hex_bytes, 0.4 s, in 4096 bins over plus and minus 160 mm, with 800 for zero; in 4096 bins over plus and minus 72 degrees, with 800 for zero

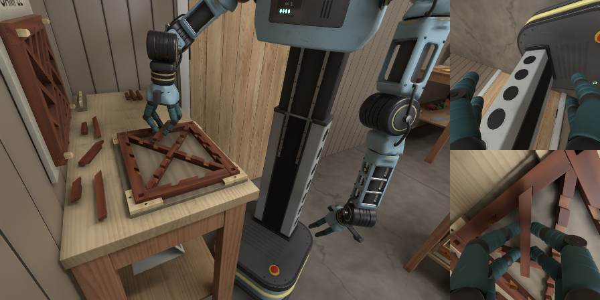R -165 296 591, -8 100 1, 99 8 -12, 9, tips 19 -12 131, 19 13 131, -19 13 131, -19 -12 131. L 440 658 587, 5 80 60, -80 39 -45, 112, tips 19 66 131, 19 -66 131, -19 -66 131, -19 66 131. Base. Camera 1220, 3 52 85, 100 -6 0

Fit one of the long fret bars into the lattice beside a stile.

7FB80D87C800800800FFF800800800800800800800800800800800800800800800800800800000800800800800800800800800800800800800800800800
